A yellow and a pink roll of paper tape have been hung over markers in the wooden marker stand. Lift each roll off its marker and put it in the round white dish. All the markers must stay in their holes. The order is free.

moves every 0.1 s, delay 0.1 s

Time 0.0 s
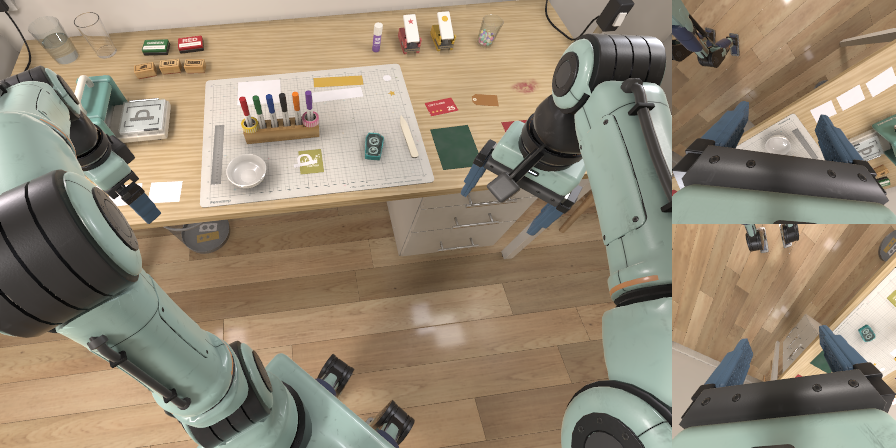C563 R559617315500600500420500560094e552569242 L410640331500600500420500560094e451559273

hold
L505501506501502501500
L514503515502506503500
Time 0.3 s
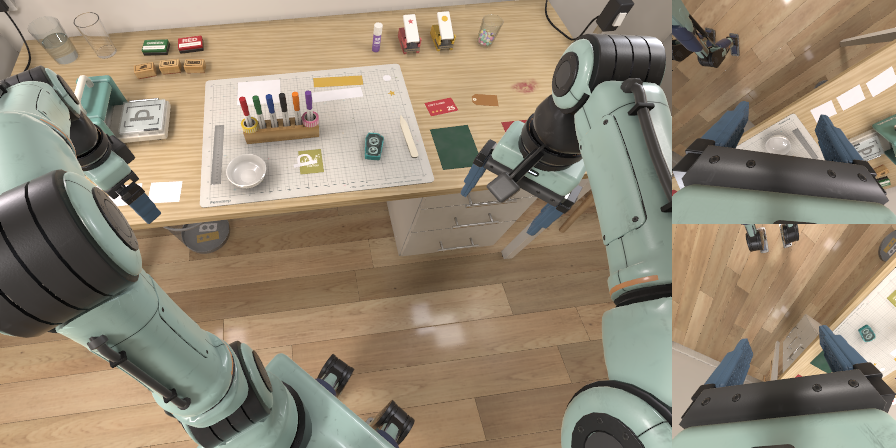C563 R559617315500600500420500560094e552569242 L410640331500600500420500560094e451559273

L525506528505512505500
L535508538506517508500
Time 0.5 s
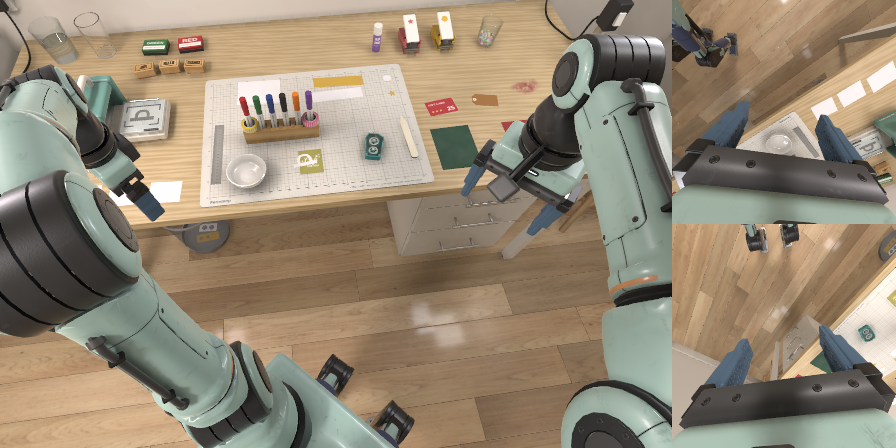C563 R559617315500600500420500560094e552569242 L412641334498600502422498563094e451559273

L540509545508522511500
L543509548508525513500
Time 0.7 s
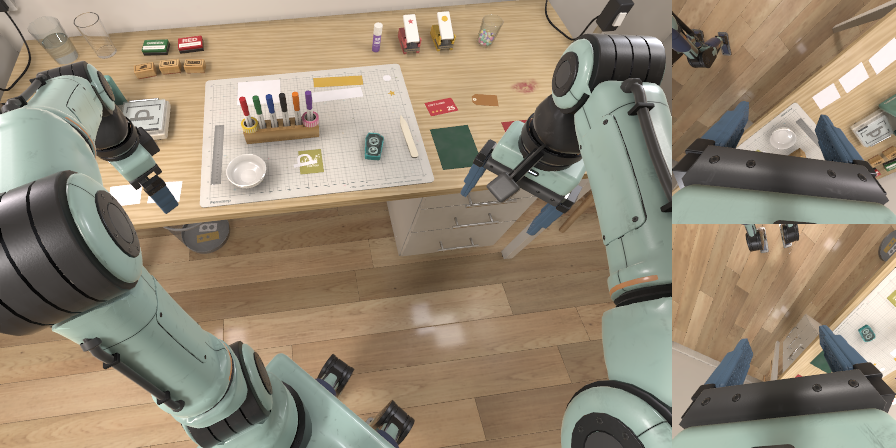C563 R559617315500600500420500560094e552569242 L418642340494600506429492570094e451559273

L544508550508527515500
L544508551508528516500
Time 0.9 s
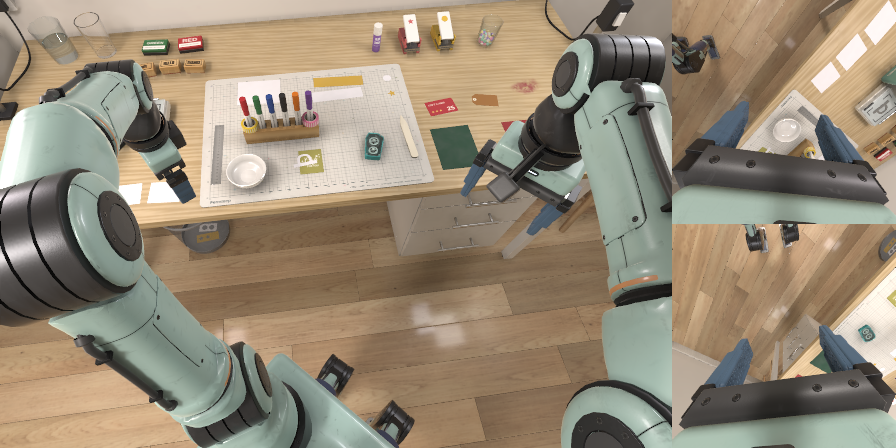C563 R559617315500600500420500560094e552569242 L425644348488599511441483579094e451559274

L544509551507529518500
L544508550506529519500
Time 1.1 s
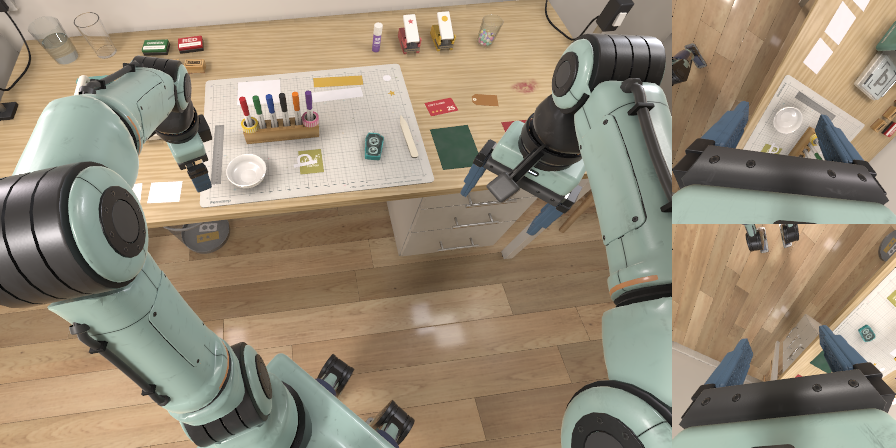C563 R559617315500600500420500560094e552569242 L432645357481596518457475587094e451560277

L544508550505529521500
L544507550505529522500
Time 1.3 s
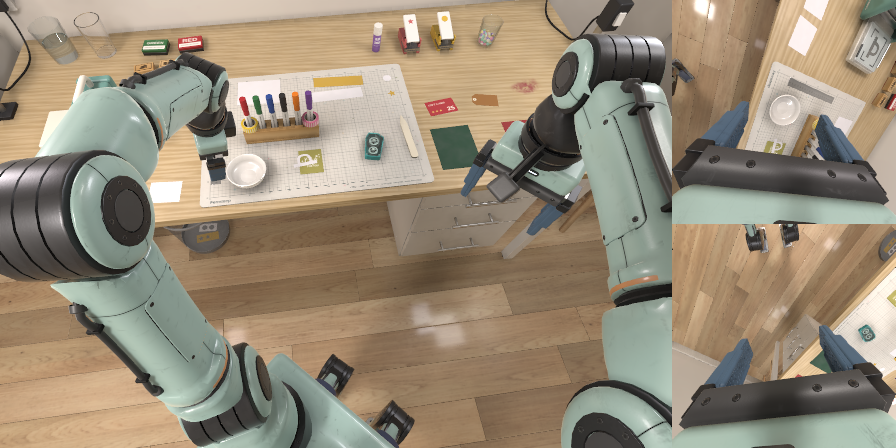C563 R559617315500600500420500560094e552569242 L439647365474593524475469592094e450561281

L544507551504529524500
L544507551503528525500
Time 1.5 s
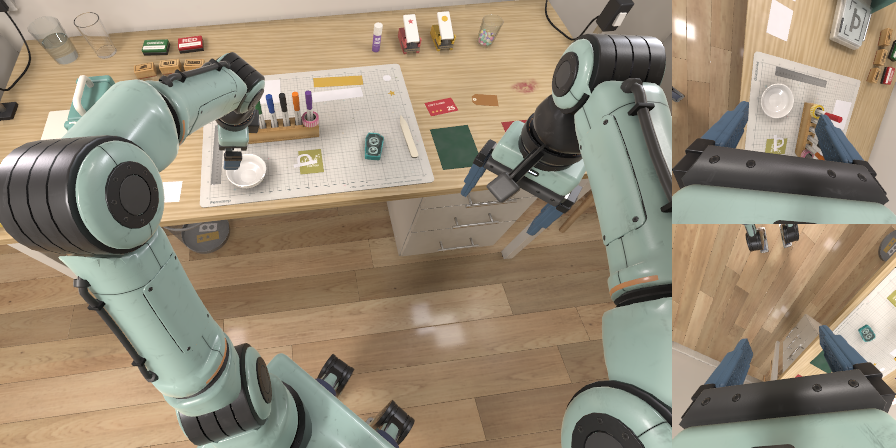C563 R559617315500600500420500560094e552569242 L448648375465588533499464593094e449566291

L544507551501527526500
L543506550500526527500e510537554
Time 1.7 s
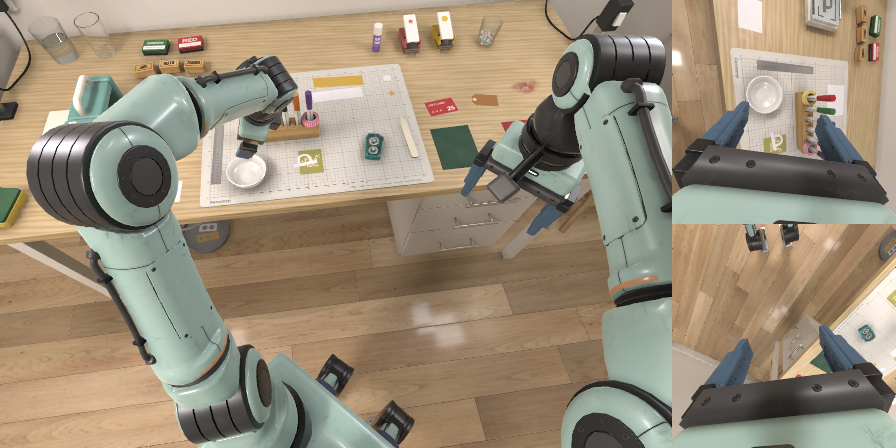C563 R559617315500600500420500560094e552569242 L455649384458582540519465592094e450571299

L544506550499524527500
L544506549499522527500
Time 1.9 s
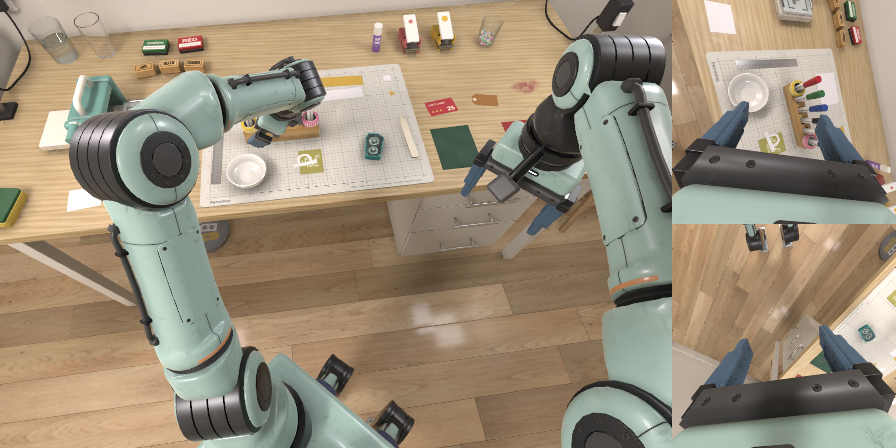C563 R559617315500600500420500560094e552569242 L461650390454577544533469589094e451574304

L545507549498520526500
L545507549498518526500
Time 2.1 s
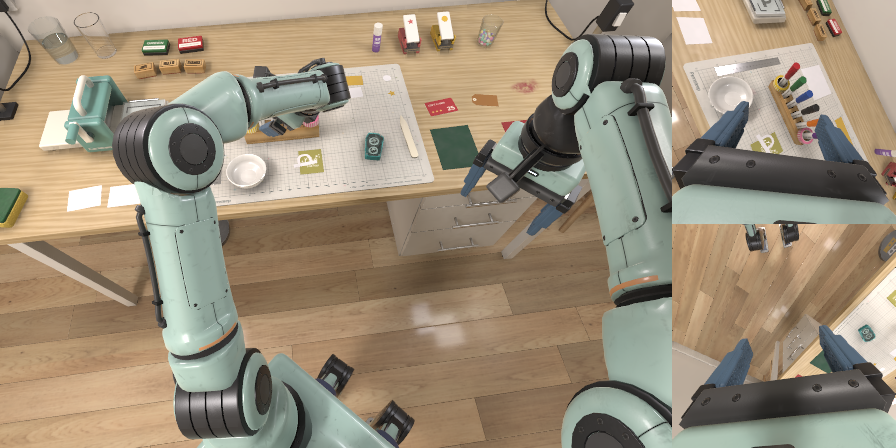C563 R559617315500600500420500560094e552569242 L468651398448570549548476584094e454581312

L542506545498515523500
L536505539498512520500
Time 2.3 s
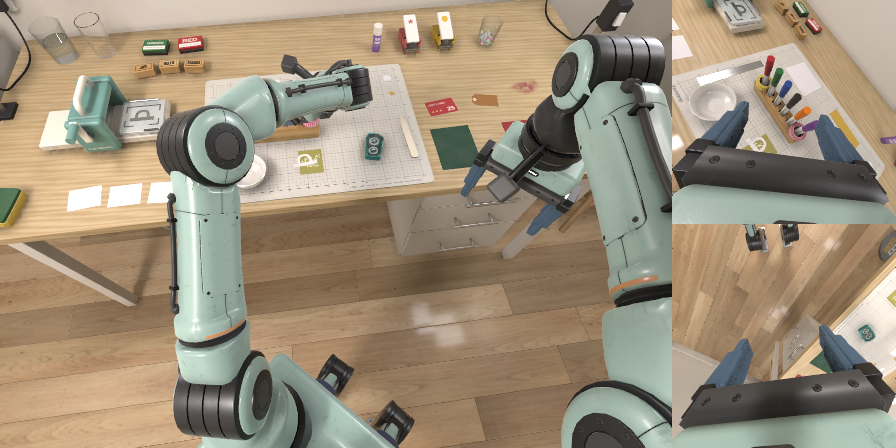C563 R559617315500600500420500560094e552569242 L476653406444563554559485579094e460589320

L529504531498509515500
L521503524499507511500
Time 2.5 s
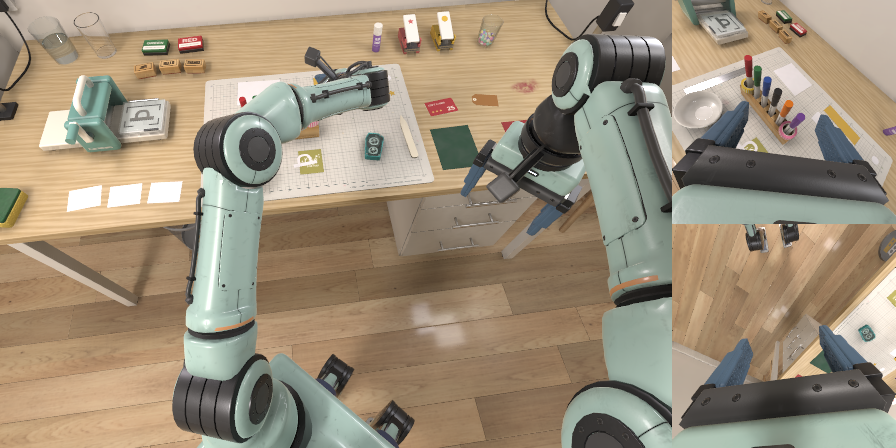C563 R559617315500600500420500560094e552569241 L482653413441558557566493575094e467596324

L514502516499504507500
L508501510500503504500
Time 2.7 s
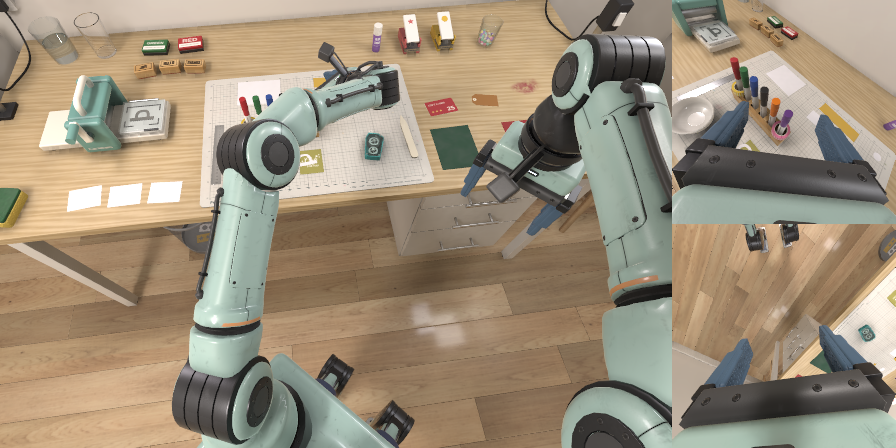C563 R559617315500600500420500560094e552569242 L485654417440554558569498573094e473602327

L505500505
hold
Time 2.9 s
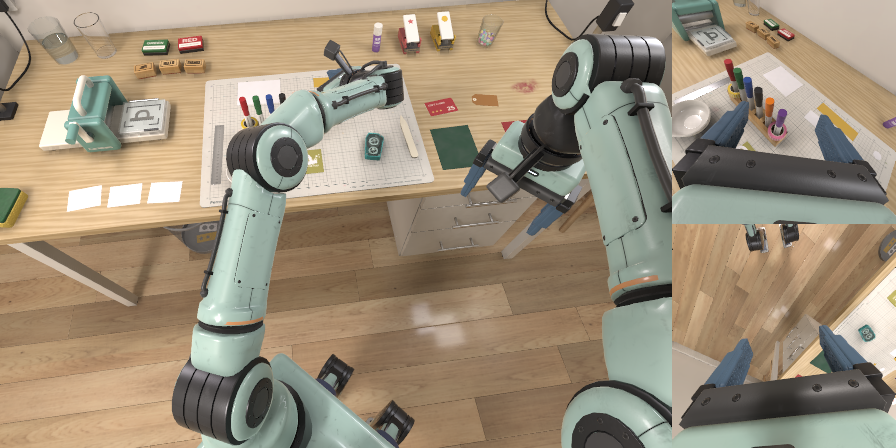C563 R559617315500600500420500560094e552569242 L486654418439553559569500572094e475604328

L501500501500500500500
hold
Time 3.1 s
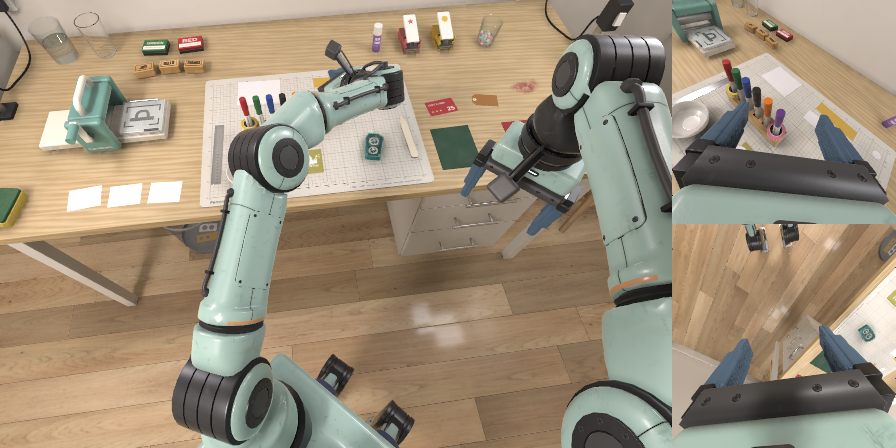C563 R559617315500600500420500560094e552569242 L487654418439553559570500572094e476605328

hold
hold
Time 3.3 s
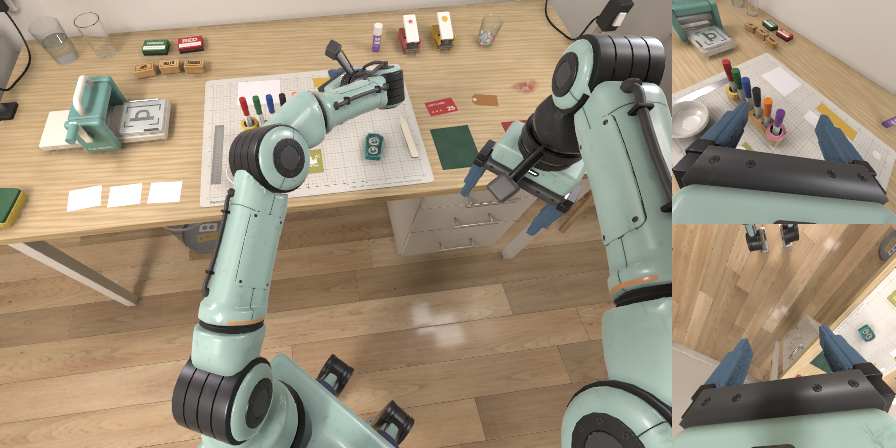C563 R559617315500600500420500560094e552569242 L487654418439553559570500572094e476605328

L498514501500500500472
L496528503e498515506
L494543505e498523509
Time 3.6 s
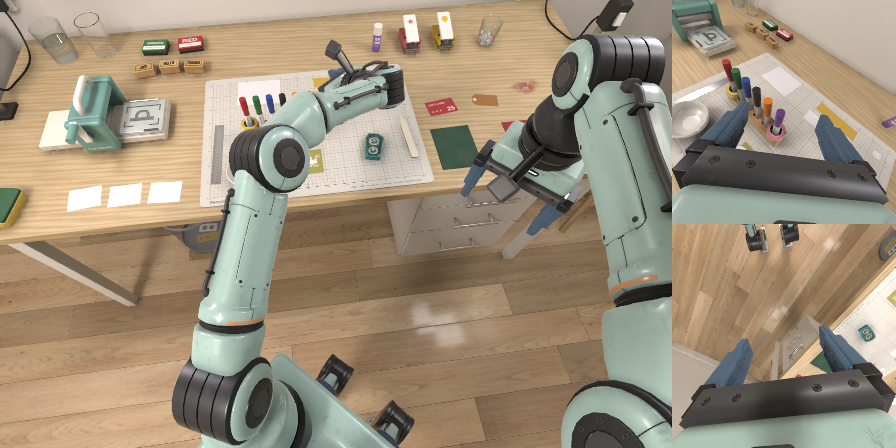C563 R559617315500600500420500560094e552569242 L487655419439553559570500572083e476605328

L493549506
L492551506
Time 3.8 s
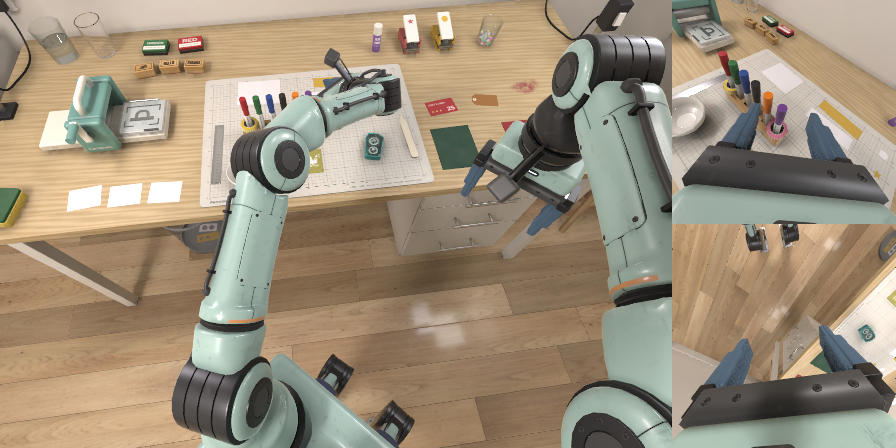C563 R559617315500600500420500560094e552569242 L486661419439553559570500572066e476609329

L492551507
L491543507
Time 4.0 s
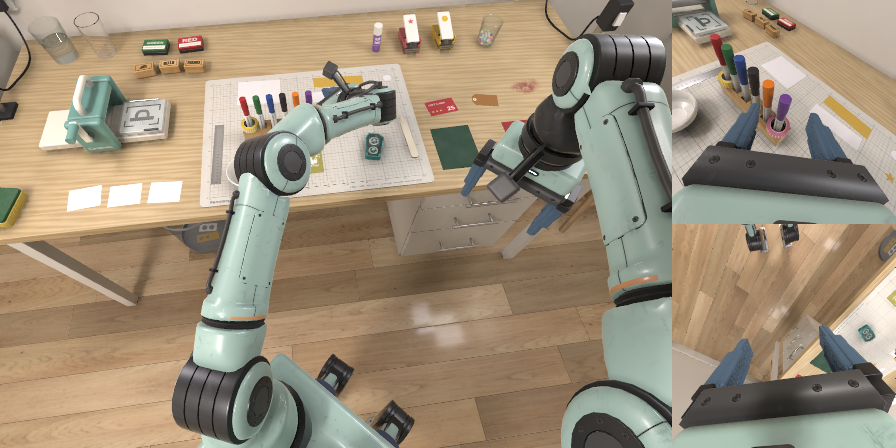C563 R559617315500600500420500560094e552569242 L485669420439553559570500572066e476613331

L492532508
L493519506
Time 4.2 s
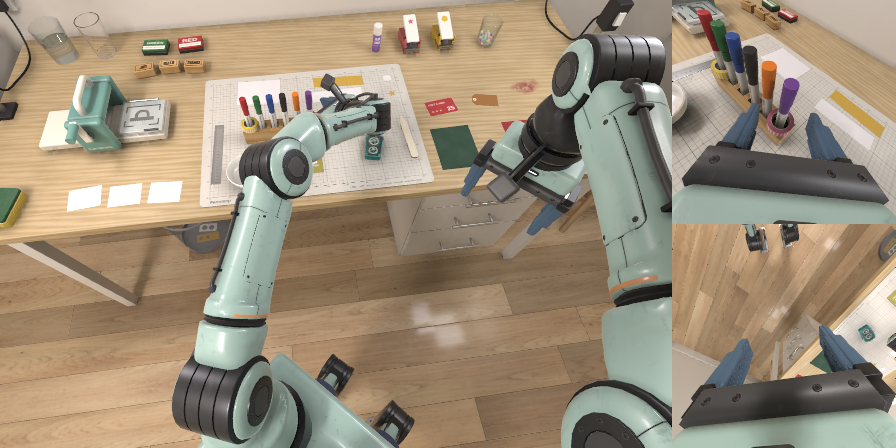C563 R559617315500600500420500560094e552569242 L483678421439553559570500572066e477618332

L495510505
L497504503
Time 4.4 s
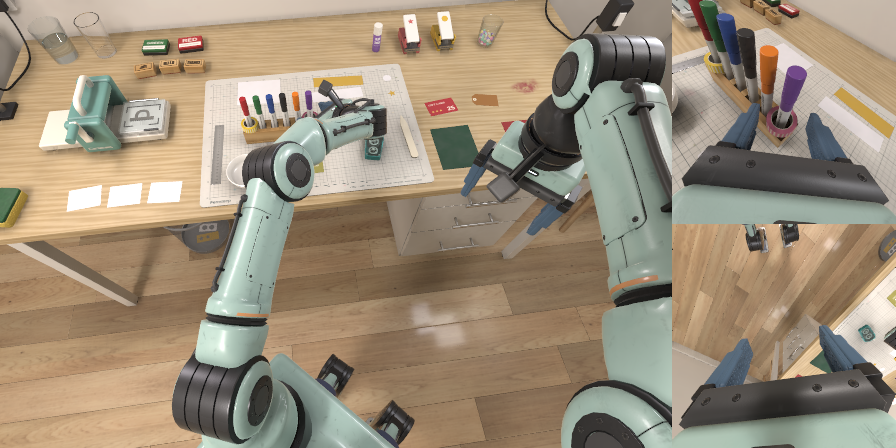C563 R559617315500600500420500560094e552569242 L482682423439553559570500572066e477621333

hold
hold
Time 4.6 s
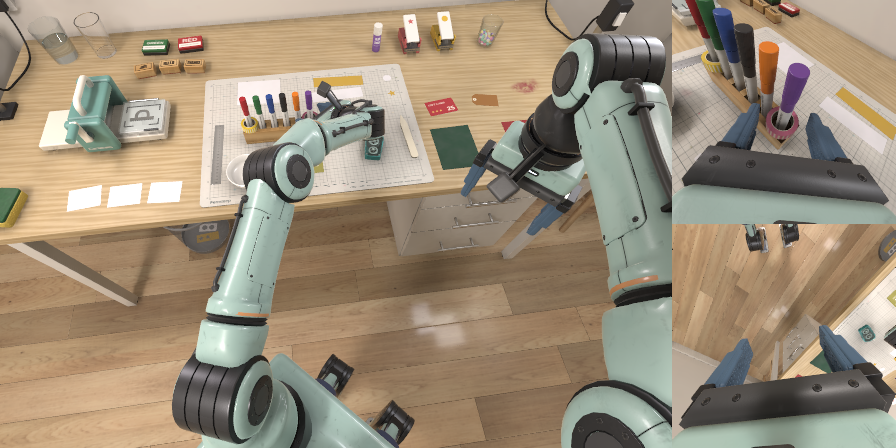C563 R559617315500600500420500560094e552569242 L481683423439553559570500572066e477622333

hold
L500500500500500500473
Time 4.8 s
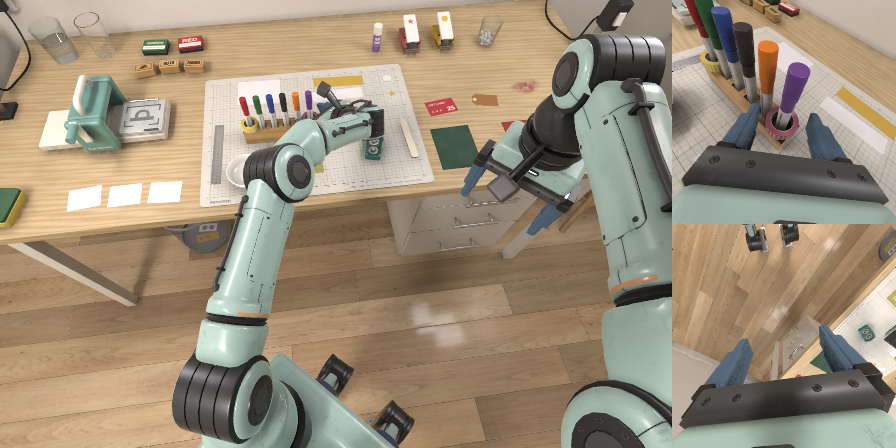C563 R559617315500600500420500560094e552569242 L481683423439553559570500572066e477622333

hold
hold
